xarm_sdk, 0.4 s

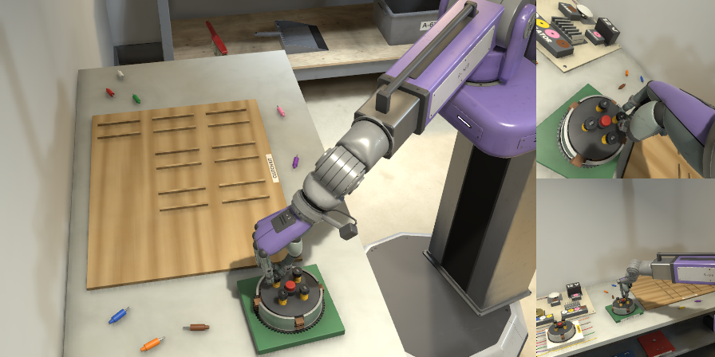R 655 245 945, 0 0 -100, 99 -14 0, 0, tips 13 40 122, 23 62 123, 5 43 119, -8 29 64, -17 31 56. Base. Camera 997 916 1847, -32 -67 -67, -90 43 0
arm.set_servo_cartesian([654.8, 244.7, 945.2, 180.0, 0.1, 81.9])
arm.set_gripper_position(0)
arm.move_thumb(13.5, 39.5, 121.7)
arm.move_index(23.3, 62.4, 122.8)
arm.move_middle(5.2, 43.3, 118.6)
arm.move_ring(-8.2, 29.0, 64.3)
arm.move_little(-17.3, 31.0, 56.5)
base.move(0.0, 0.0, 0.0)

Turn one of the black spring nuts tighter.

arm.set_servo_cartesian([655.0, 247.0, 945.2, 180.0, 0.2, 67.0])
arm.move_thumb(23.3, 81.5, 93.8)
arm.move_index(19.4, 34.0, 111.9)
arm.move_middle(4.3, 31.0, 110.0)
arm.move_ring(-8.7, 29.3, 63.0)
arm.move_little(-16.2, 30.2, 57.5)
base.move(0.0, -0.1, 0.0)
